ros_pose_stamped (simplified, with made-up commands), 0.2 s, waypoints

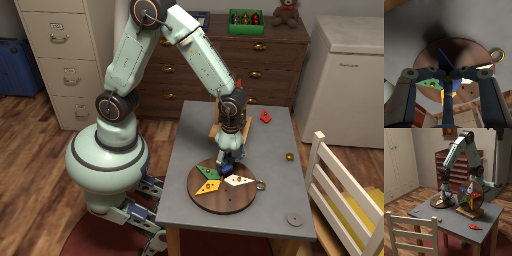R 357 -114 66, 0 0 -100, 47 -88 0, 9, tips 0 -13 131, 11 6 132, -11 6 132. Base. Camera 289 -855 828, -6 77 -64, 100 7 0
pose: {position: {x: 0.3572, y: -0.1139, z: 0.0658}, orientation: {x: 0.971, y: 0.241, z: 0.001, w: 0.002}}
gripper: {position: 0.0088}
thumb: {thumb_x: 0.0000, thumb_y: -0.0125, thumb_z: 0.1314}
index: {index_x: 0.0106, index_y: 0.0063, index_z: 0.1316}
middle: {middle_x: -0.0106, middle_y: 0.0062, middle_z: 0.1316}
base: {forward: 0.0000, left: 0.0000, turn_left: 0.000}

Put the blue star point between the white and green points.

pose: {position: {x: 0.3572, y: -0.1139, z: 0.0628}, orientation: {x: 0.971, y: 0.241, z: 0.001, w: 0.002}}
gripper: {position: 0.0000}
thumb: {thumb_x: 0.0000, thumb_y: -0.0072, thumb_z: 0.1283}
index: {index_x: 0.0035, index_y: 0.0014, index_z: 0.1266}
middle: {middle_x: -0.0033, middle_y: 0.0024, middle_z: 0.1268}
base: {forward: 0.0001, left: 0.0000, turn_left: 0.000}
